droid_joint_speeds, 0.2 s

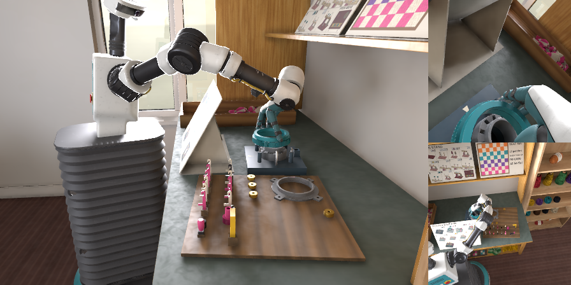R joints -33 124 70 -8 75 63, 474 -423 134, -1 0 -100, 10 99 0, 96, tips 2 -20 118, 22 118 119, 3 111 121, -15 108 119, -29 117 93. Torso joints 237. Base. Camera -60 -1308 477, 33 88 -34, 93 -36 -2

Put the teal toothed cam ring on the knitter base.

[0.23, -0.03, 0.59, 0.01, -1.06, 1.03, 0.00, 0.000, 0.000, 0.000, 0.000, 0.000, 0.000, 0.000, 0.000, 0.000, 0.000, 0.000, 0.000, 0.000, 0.000, 0.000, 0.000, 0.000, 0.000, 0.00]
